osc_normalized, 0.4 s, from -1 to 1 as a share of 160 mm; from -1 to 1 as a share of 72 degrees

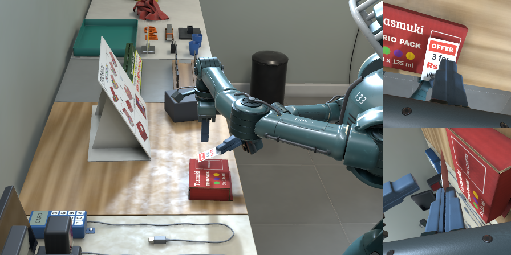R 483 -58 92, 64 71 -31, -35 -10 -93, 0. L 531 -47 128, 1 -1 -100, 32 -95 1, 0. Base. Camera 109 1511 932, 26 -86 -43, -95 -30 3

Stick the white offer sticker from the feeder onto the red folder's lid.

[0.013, 0.003, -0.044, -0.002, -0.006, -0.014, 0.96, 0.004, 0.010, -0.071, 0.001, 0.001, -0.007, 1.00, 0.000, 0.000, 0.000]
